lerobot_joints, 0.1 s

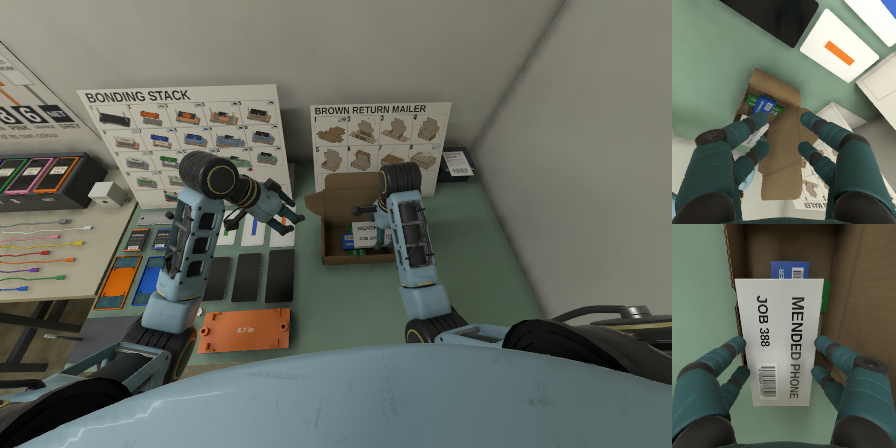R joints 7 -9 -5 106 -10 -112 5, 432 -174 954, 4 -1 -100, 100 -4 4, 70, tips 19 -47 131, 19 40 131, -19 39 131, -19 -47 131. L joints 17 12 -21 116 38 -103 -116, 444 64 1056, 17 -44 -88, 90 43 -4, 33, tips 18 24 132, 19 -24 131, -19 -24 131, -19 24 131. Torso joints 853. Base. Head -7 59. Camera 121 -8 1538, 51 -6 -86, -12 -99 0
{"right_j1.pos": 7.3, "right_j2.pos": -9.1, "right_j3.pos": -5.4, "right_j4.pos": 106.1, "right_j5.pos": -9.9, "right_j6.pos": -111.6, "right_j7.pos": 5.0, "right_grip.pos": 63, "right_thumb_x.pos": 18.7, "right_thumb_y.pos": -46.9, "right_thumb_z.pos": 131.2, "right_index_x.pos": 18.6, "right_index_y.pos": 39.5, "right_index_z.pos": 131.0, "right_middle_x.pos": -18.6, "right_middle_y.pos": 39.3, "right_middle_z.pos": 131.3, "right_ring_x.pos": -18.6, "right_ring_y.pos": -47.2, "right_ring_z.pos": 131.4, "left_j1.pos": 16.8, "left_j2.pos": 11.7, "left_j3.pos": -20.8, "left_j4.pos": 116.5, "left_j5.pos": 38.2, "left_j6.pos": -103.4, "left_j7.pos": -116.2, "left_grip.pos": 29, "left_thumb_x.pos": 18.3, "left_thumb_y.pos": 24.5, "left_thumb_z.pos": 131.6, "left_index_x.pos": 18.6, "left_index_y.pos": -24.4, "left_index_z.pos": 131.4, "left_middle_x.pos": -18.6, "left_middle_y.pos": -24.2, "left_middle_z.pos": 131.1, "left_ring_x.pos": -18.6, "left_ring_y.pos": 24.0, "left_ring_z.pos": 130.9, "t1.pos": 853.3, "forward.pos": 0.0, "left.pos": 0.0, "turn_left.pos": 0.0, "pan.pos": -6.8, "tilt.pos": 59.0}

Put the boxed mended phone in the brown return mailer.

{"right_j1.pos": 9.5, "right_j2.pos": -9.7, "right_j3.pos": -13.8, "right_j4.pos": 99.7, "right_j5.pos": -8.1, "right_j6.pos": -108.9, "right_j7.pos": 16.2, "right_grip.pos": 50, "right_thumb_x.pos": 18.7, "right_thumb_y.pos": -32.2, "right_thumb_z.pos": 131.2, "right_index_x.pos": 18.6, "right_index_y.pos": 17.7, "right_index_z.pos": 127.9, "right_middle_x.pos": -18.6, "right_middle_y.pos": 17.4, "right_middle_z.pos": 128.2, "right_ring_x.pos": -18.6, "right_ring_y.pos": -25.6, "right_ring_z.pos": 131.1, "left_j1.pos": 16.8, "left_j2.pos": 11.7, "left_j3.pos": -20.7, "left_j4.pos": 116.5, "left_j5.pos": 38.2, "left_j6.pos": -103.5, "left_j7.pos": -116.2, "left_grip.pos": 29, "left_thumb_x.pos": 18.3, "left_thumb_y.pos": 24.5, "left_thumb_z.pos": 131.5, "left_index_x.pos": 18.6, "left_index_y.pos": -24.4, "left_index_z.pos": 131.4, "left_middle_x.pos": -18.6, "left_middle_y.pos": -24.2, "left_middle_z.pos": 131.1, "left_ring_x.pos": -18.6, "left_ring_y.pos": 23.7, "left_ring_z.pos": 130.9, "t1.pos": 853.1, "forward.pos": -0.2, "left.pos": 0.0, "turn_left.pos": 0.0, "pan.pos": -6.8, "tilt.pos": 59.0}
